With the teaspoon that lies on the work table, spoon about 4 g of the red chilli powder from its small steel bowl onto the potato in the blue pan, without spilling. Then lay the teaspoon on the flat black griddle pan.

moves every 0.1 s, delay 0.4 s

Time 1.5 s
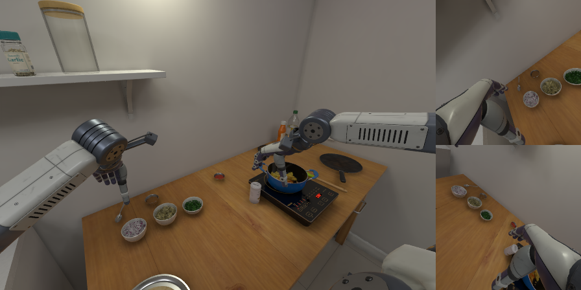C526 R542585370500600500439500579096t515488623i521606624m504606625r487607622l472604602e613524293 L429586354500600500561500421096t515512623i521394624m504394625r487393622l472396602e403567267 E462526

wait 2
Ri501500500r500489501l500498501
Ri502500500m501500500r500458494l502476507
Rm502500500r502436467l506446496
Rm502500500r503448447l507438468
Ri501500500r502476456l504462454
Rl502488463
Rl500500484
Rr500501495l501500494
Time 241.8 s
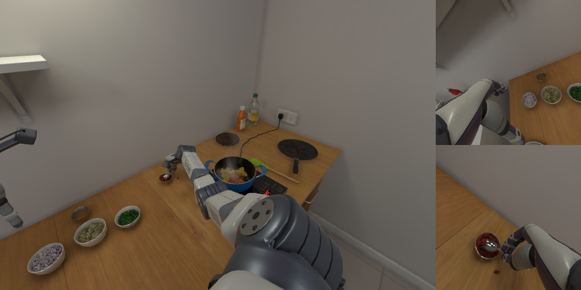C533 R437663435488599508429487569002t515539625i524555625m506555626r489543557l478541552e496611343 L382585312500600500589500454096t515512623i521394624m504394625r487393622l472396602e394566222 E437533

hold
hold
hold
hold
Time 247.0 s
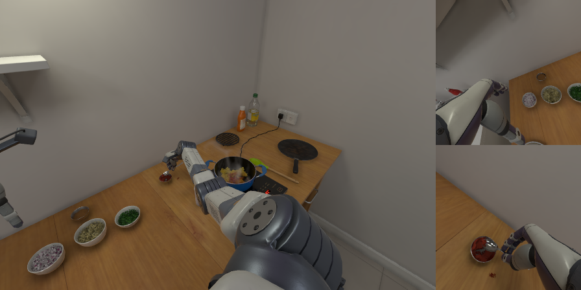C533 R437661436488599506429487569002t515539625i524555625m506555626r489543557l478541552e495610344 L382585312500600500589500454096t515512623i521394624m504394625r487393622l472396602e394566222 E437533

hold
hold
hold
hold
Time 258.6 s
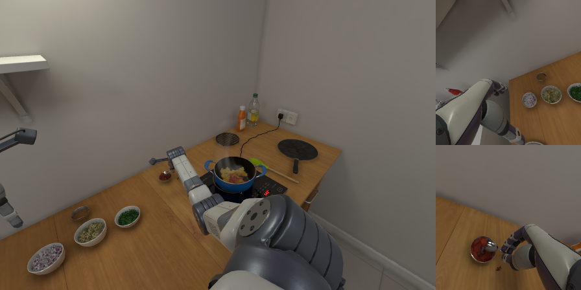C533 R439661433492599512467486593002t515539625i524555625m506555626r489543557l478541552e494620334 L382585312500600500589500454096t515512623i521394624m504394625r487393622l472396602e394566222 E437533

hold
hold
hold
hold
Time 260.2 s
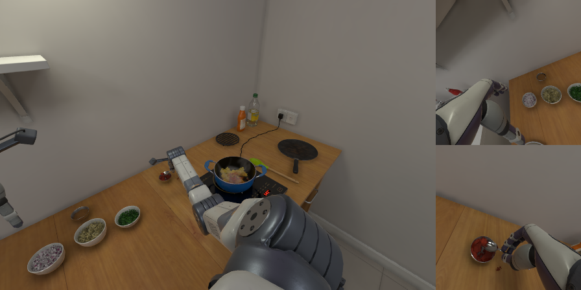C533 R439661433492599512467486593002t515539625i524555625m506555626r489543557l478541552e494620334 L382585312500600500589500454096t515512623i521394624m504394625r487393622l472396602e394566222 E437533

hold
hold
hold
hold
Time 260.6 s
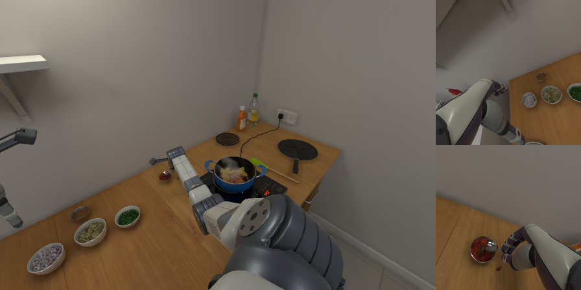C533 R439661433492599512467486593002t515539625i524555625m506555626r489543557l478541552e494620334 L382585312500600500589500454096t515512623i521394624m504394625r487393622l472396602e394566222 E437533

hold
hold
hold
hold
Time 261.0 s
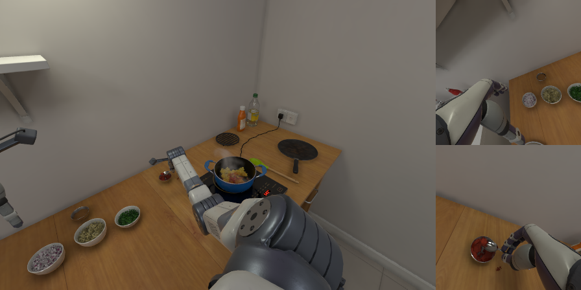C533 R439661433492599512467486593002t515539625i524555625m506555626r489543557l478541552e494620334 L382585312500600500589500454096t515512623i521394624m504394625r487393622l472396602e394566222 E437533

hold
hold
hold
hold
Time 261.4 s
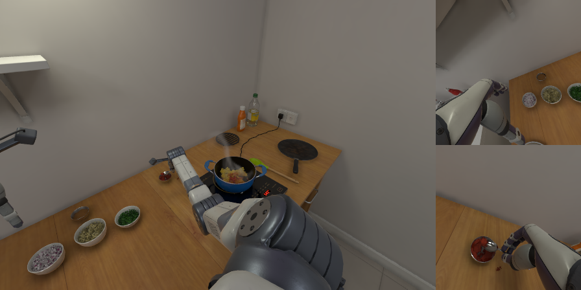C533 R439661433492599512467486593002t515539625i524555625m506555626r489543557l478541552e494620334 L382585312500600500589500454096t515512623i521394624m504394625r487393622l472396602e394566222 E437533

hold
hold
hold
hold
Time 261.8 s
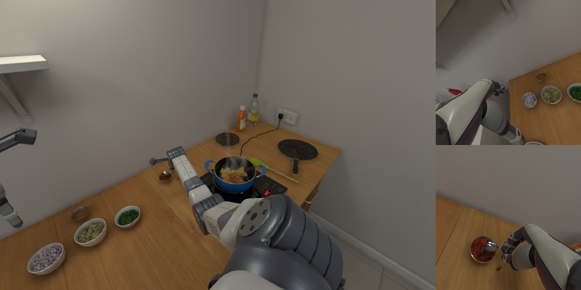C533 R439661433492599512467486593002t515539625i524555625m506555626r489543557l478541552e494620334 L382585312500600500589500454096t515512623i521394624m504394625r487393622l472396602e394566222 E437533

hold
hold
hold
hold
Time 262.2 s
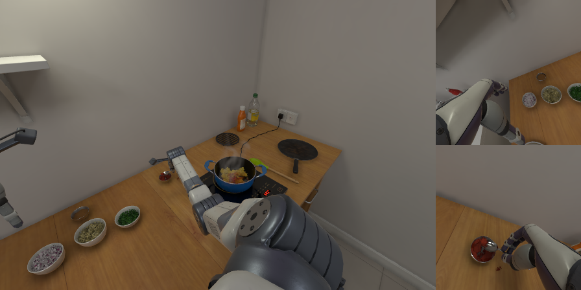C533 R439661433492599512467486593002t515539625i524555625m506555626r489543557l478541552e494620334 L382585312500600500589500454096t515512623i521394624m504394625r487393622l472396602e394566222 E437533

hold
hold
hold
hold
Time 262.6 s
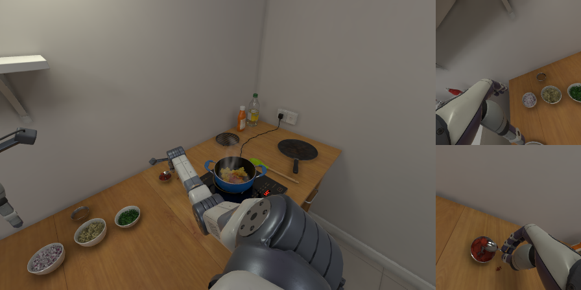C533 R439661433492599512467486593002t515539625i524555625m506555626r489543557l478541552e494620334 L382585312500600500589500454096t515512623i521394624m504394625r487393622l472396602e394566222 E437533

hold
hold
hold
hold
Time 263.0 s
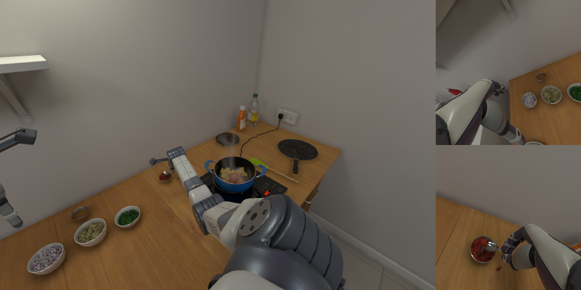C533 R439661433492599512467486593002t515539625i524555625m506555626r489543557l478541552e494620334 L382585312500600500589500454096t515512623i521394624m504394625r487393622l472396602e394566222 E437533

hold
hold
hold
hold
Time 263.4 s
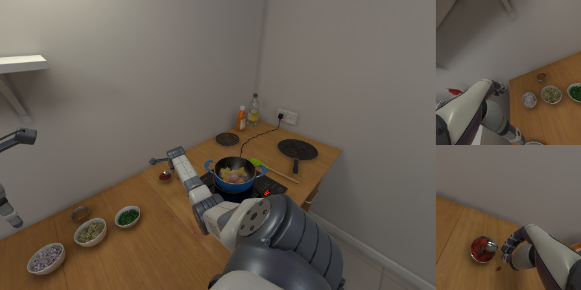C533 R439661433492599512467486593002t515539625i524555625m506555626r489543557l478541552e494620334 L382585312500600500589500454096t515512623i521394624m504394625r487393622l472396602e394566222 E437533

hold
hold
hold
hold
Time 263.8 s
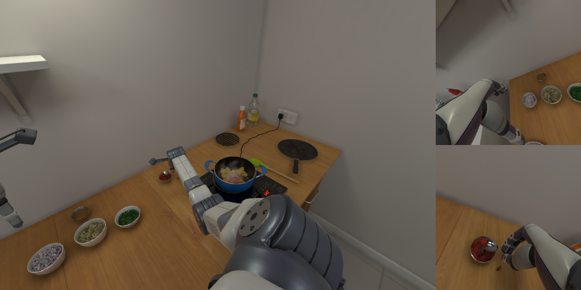C533 R439661433492599512467486593002t515539625i524555625m506555626r489543557l478541552e494620334 L382585312500600500589500454096t515512623i521394624m504394625r487393622l472396602e394566222 E437533

hold
hold
R505490500500500501500
R510478499
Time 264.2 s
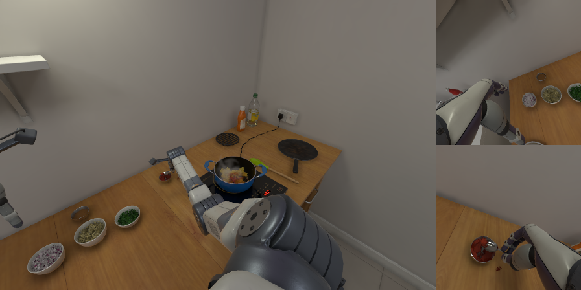C533 R439661433492599512467486593002t515539625i524555625m506555626r489543557l478541552e494620334 L382585312500600500589500454096t515512623i521394624m504394625r487393622l472396602e394566222 E437533

R518467498500499501500
R524463497
R532463496501499500500
R539467494501499498500
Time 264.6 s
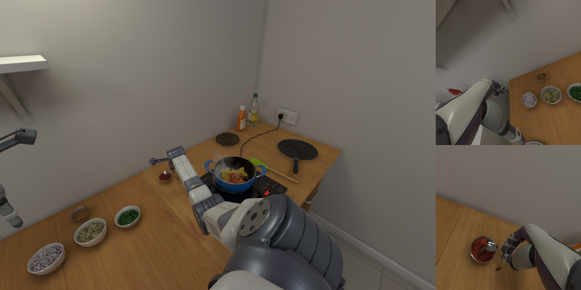C533 R440658433491599512467486593002t515539625i524555625m506555626r489543557l478541552e496621334 L382585312500600500589500454096t515512623i521394624m504394625r487393622l472396602e394566222 E437533

R545472494501498497500
R547476494501498496500e527507499
R549477493501499496500
R549478492501499496500
